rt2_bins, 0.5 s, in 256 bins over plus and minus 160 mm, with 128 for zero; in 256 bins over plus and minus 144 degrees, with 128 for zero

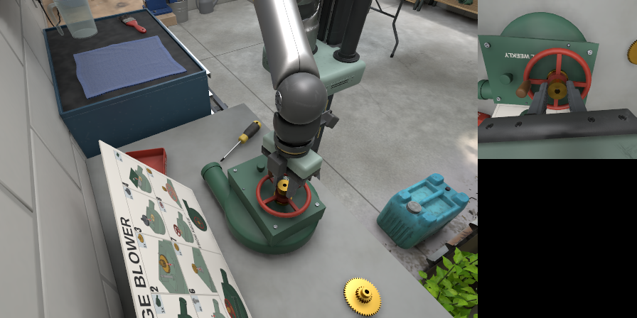R 452 498 156, 0 0 -100, -14 99 0, 29. Camera 704 757 629, -32 -59 -74, -87 50 -2

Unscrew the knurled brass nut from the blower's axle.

0 128 128 128 128 128 145 153
